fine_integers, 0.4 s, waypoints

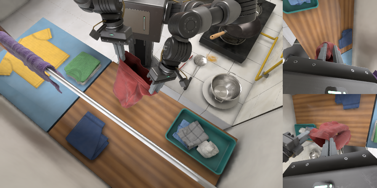R 484 60 1190, 35 18 -92, -16 -95 -25, 2. L 555 210 1103, 34 -24 -91, 57 -72 40, 20. Base. Camera 841 224 1751, -37 -9 -93, -22 98 -1
48421,5952,119034,-28597,2973,-4967,199,55452,21039,110288,26044,9415,3540,2003,0,0,0

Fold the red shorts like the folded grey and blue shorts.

48229,5582,120154,-28609,3008,-4974,0,55715,23519,110787,25394,6427,3293,2002,11,0,0
